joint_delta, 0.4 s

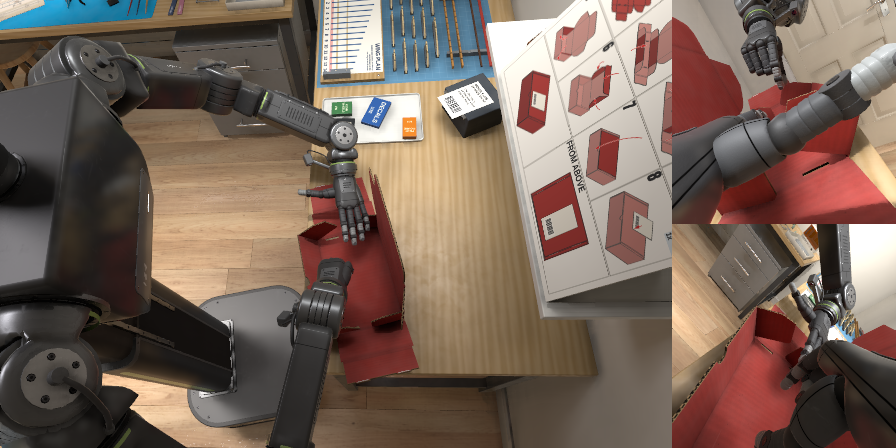R joints 35 41 -72 116 -130 49 161, 369 -31 895, 13 1 -99, 12 99 2, 29, tips 12 11 104, 13 68 106, 5 37 62, -8 34 55, -18 33 50. L joints 26 38 -55 67 122 -64 -91, 399 137 819, -24 -44 -86, -15 90 -42, 81, tips 102 -1 26, 22 -121 81, 4 -126 89, -15 -122 82, -32 -104 70. Torso joints 840. Base. Camera 409 -300 1723, -2 44 -90, 98 -16 -10

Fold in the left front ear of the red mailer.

R484503516516495513515499t500500500i500500500m500500500r499500500l500500500 L504492492483499490514500t500500500i500500500m500500499r500500500l498502502 B500500500
